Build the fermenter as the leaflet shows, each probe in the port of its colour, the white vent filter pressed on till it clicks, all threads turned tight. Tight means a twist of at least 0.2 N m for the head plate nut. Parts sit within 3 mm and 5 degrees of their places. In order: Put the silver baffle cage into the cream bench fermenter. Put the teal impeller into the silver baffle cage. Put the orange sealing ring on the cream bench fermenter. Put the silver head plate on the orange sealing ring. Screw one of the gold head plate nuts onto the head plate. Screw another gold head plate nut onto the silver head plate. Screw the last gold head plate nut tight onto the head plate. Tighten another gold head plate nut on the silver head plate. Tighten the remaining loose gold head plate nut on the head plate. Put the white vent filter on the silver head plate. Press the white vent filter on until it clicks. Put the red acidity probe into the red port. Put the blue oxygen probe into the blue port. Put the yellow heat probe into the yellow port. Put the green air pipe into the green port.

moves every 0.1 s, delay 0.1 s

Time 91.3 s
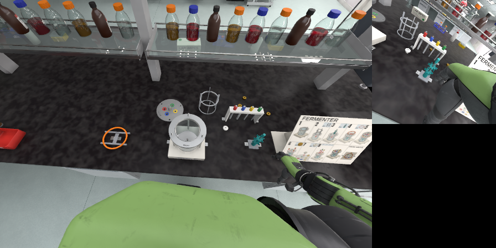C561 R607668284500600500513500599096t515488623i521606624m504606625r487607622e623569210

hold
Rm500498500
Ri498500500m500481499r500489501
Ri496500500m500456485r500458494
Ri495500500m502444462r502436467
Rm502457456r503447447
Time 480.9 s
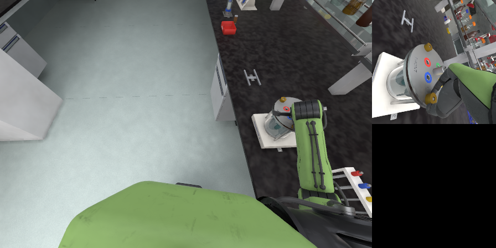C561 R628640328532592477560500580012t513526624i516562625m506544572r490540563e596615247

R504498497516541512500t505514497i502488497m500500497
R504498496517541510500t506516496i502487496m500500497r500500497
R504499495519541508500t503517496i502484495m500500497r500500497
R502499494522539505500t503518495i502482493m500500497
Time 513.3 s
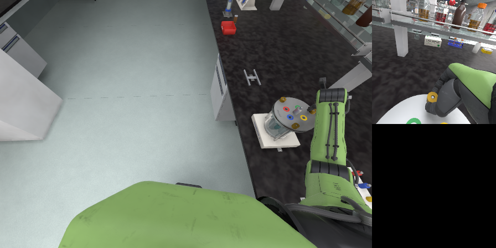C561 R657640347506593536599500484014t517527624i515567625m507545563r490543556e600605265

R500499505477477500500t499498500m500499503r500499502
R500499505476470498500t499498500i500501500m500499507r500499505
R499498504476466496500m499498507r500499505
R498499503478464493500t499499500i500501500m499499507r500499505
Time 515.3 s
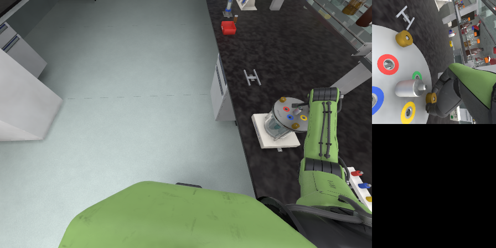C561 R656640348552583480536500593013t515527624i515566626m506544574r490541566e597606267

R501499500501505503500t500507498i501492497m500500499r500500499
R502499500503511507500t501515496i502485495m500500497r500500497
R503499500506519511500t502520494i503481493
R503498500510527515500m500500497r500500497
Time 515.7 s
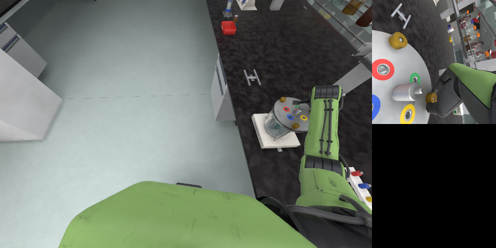C561 R656640348545586477544500590011t515528624i515564625m506544573r490541565e597605269

R504497499513532516500i503481494m500500497r500500497
R504498498516535515500m500500497
R503498497518536513500t504519494m500500497r500500497
R502498496519536511500m500500497r500501497
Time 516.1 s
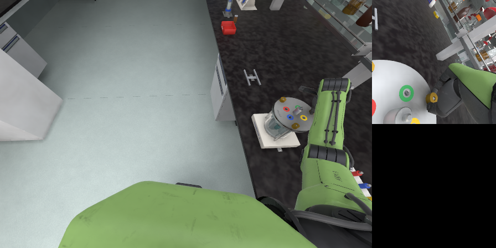C561 R657640348516597481578500563010t513528624i516563625m507544569r490541561e598600275

R502498495520536509500
R501499494522536506500m500500497r500501497
R500500493525534504500
R499501492529531501500
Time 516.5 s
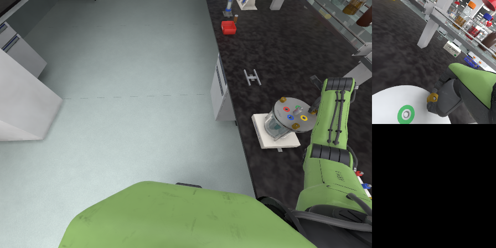C561 R657639348499600506598499517009t514530624i516564625m507544566r490542558e599600273

R498501491529525499500t505517495m500501498r500501499
R498501493520515499500
R498500495
hold
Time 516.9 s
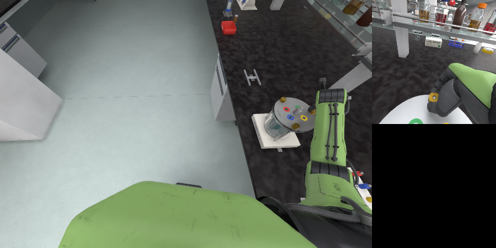C561 R657639347507591541598500483009t514530624i517564626m507545563r490543556e600605263

R498500497500500500500t506517495
hold
hold
Rt501512496i501486495
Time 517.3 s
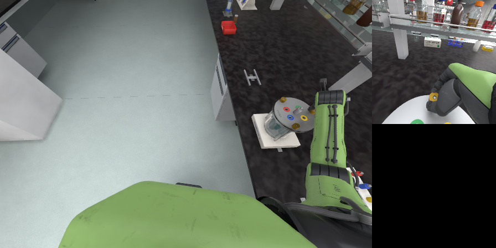C561 R657640347508590542598500482008t518531624i517564626m507545563r490543556e600606262

R498499496499500500500t499504499i500496499
Rt498499500i500501500
Rt498497500i500503500
Rt498496500i500503500
Rt498496500i500503500
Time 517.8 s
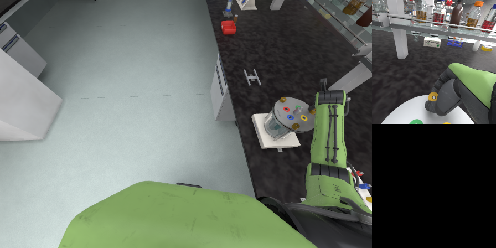C561 R657639347508590542598500481012t518529624i516566626m507545563r490543556e600606262

Rt498495500i500505500m500499505r500498504
Ri499504499m500499506r500497506
Rm500500506r500498508
R499500501i499500500m500500506
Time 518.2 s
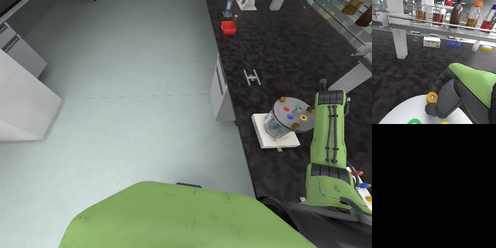C561 R657639347508591542598500482019t516524624i516571626m507544567r490541559e600606263

R499498500m500500505r500500504
R500492500500501500500m500499504
R500485500500502500500
R500478500500503500500r500500501
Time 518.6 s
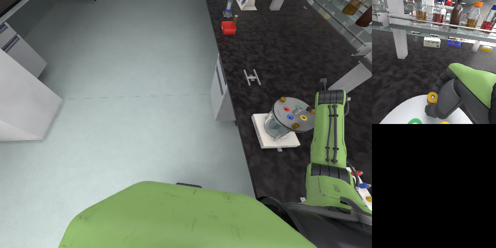C561 R657638347508591541598500481020t516522624i515571626m507544573r490540565e600606263

R500474500500503500500
R500474500500503500500
R499479500500502500500
R499488500
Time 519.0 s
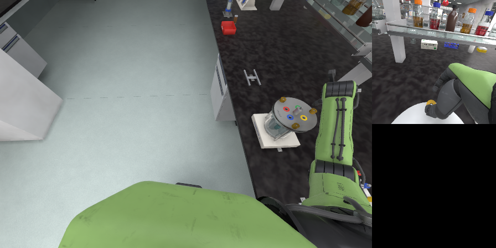C561 R657629347510590541597500477020t516522624i515571626m507543574r490540566e602603265

hold
R500499500
hold
R500500499t499495501i499504500
R502502494498499499500t499494501i499506500
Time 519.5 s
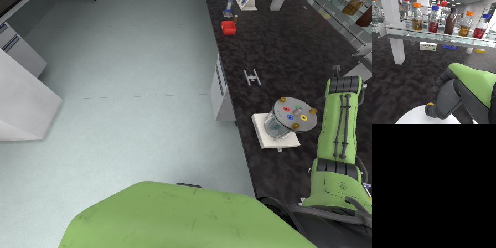C561 R657626347510591541597500476020t516522624i515571626m507543574r490540566e602602265

R504504487495498498500i500505500
R506508478491497496500t500497500
R508511470488496495500
R509513464485495494500
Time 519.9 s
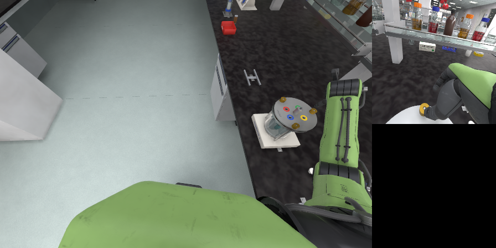C561 R658627342512593535598495479028t515517625i515577626m507543574r490540566e604603262

R510515461483494494500
R509520459483494494500
R508524458483494495500
R506527457482493496500
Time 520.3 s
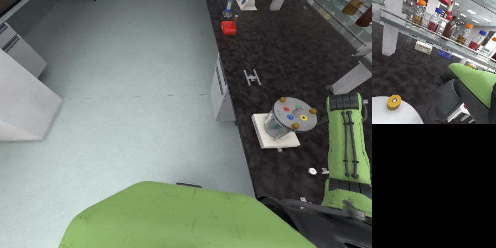C561 R662634326518597515598483489029t515516625i515577626m507543574r490540566e608603250

R505529456482493496500
R504531456482493497500
R504532456483493498500
R503533457483493500500
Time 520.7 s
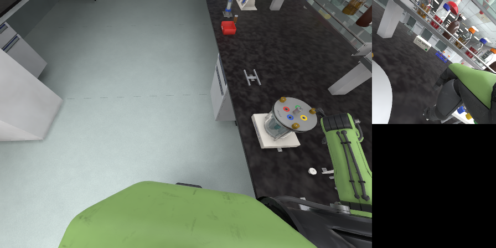C561 R665646307523597493597477504029t515516625i515577626m507543574r490540566e610603237

R503534459483493501500
R503535464484495503500
R504536472486497506500
R504534484488499508500
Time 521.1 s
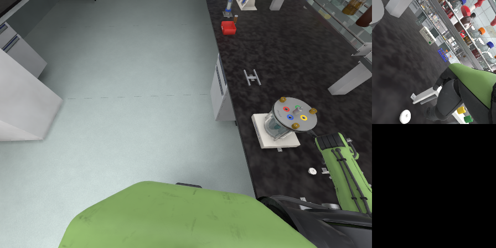C561 R667660289524593473596481518029t515516625i515577626m507543574r490540566e609603228

R505530496489501510500
R505519506492503509500
R504510510496503507500
R502503507498502504500
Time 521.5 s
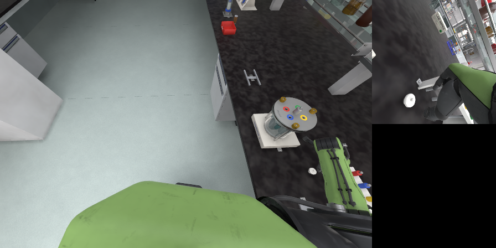C561 R668672285512590458598496519029t515516625i515577626m507543574r490540566e605608237

hold
hold
hold
hold
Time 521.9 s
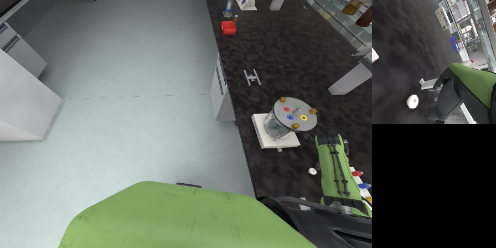C561 R668672287507590457599500517029t515516625i515577626m507543574r490540566e605608242

R499505500500496500500
R499511499500492500500
R499518497501488500500
R499520496501484500500
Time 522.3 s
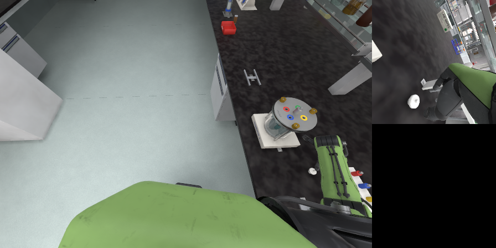C561 R668674287510590457597500522029t515516625i515577626m507543574r490540566e604609240

R498521496500481500500
R498520498500480500500
R498519499501481500500
R498518499501483500500
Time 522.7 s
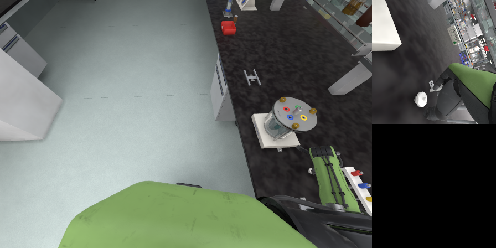C561 R668683286520590461589500546029t515516625i515577626m507543574r490540566e603610233

R499515500500486500500
R499512500500489500500
hold
hold
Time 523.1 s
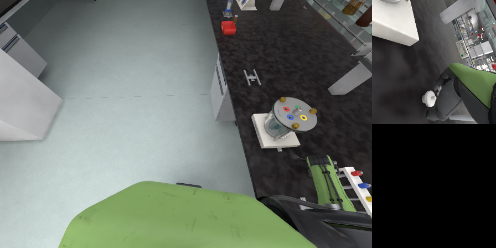C561 R668689286528590466578500563029t515516625i515577626m507543574r490540566e602611230

hold
R500500500
Rt500506500i500495500
Rt500507500
Ri500494500
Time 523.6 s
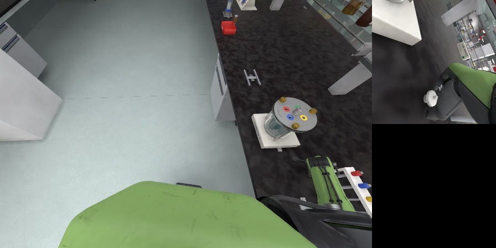C561 R668690286528590467577500564025t515518625i515575626m507543574r490540566e602611230

Rt500506500i500494500
Rt500505500i500494500
Rt500505500i500494500
Rt500505499i500495499
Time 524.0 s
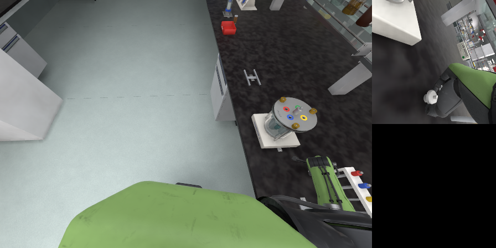C561 R668689286528590467577500564017t515524625i515570626m507543574r490540566e602611230

Rt501512497i502488497m500500498r500500498
Rt502519494i503482494m500500497r500500497
Rt502519494i503481494m500500497
Rt501521494i502480494m500500497r500500497
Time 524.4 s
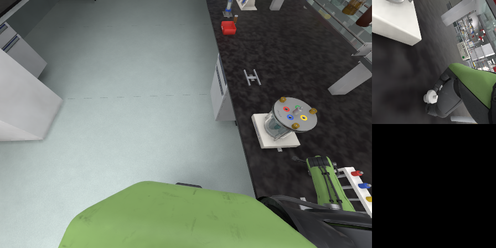C561 R668690286528590467577500564015t515525624i516568626m507543571r490540564e602611230

Rm500500497r500500497
Rm500500497
R500497501500502500500t502520495m500500497r500500497
R500493501500506500500
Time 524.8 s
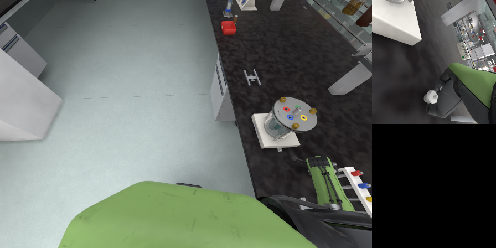C561 R668690286528590467577500564015t515525624i515568625m507543568r490540561e602611230

R501488502500510500500m500500497r500501497
R501486501500512500500
R501484501500514500500
R501484500500516500500t501520494m500501498r500501498
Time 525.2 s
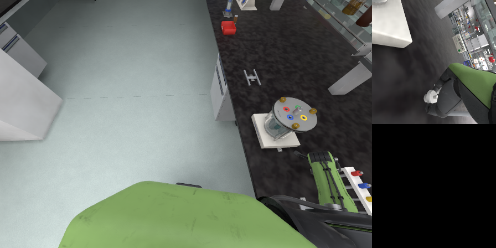C561 R668685286523590463585500552015t515525625i515568625m507543565r490541558e602611232

R501484500500516500500
R501486501500515500500
R501488501499512500500m500501499r500502499
R501491500499508500500
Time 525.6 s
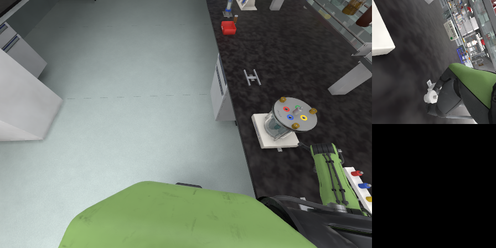C561 R668679286515590460594500533016t515526624i515568625m507544563r490542556e603610236

R500495499500504500500
hold
hold
R500499500
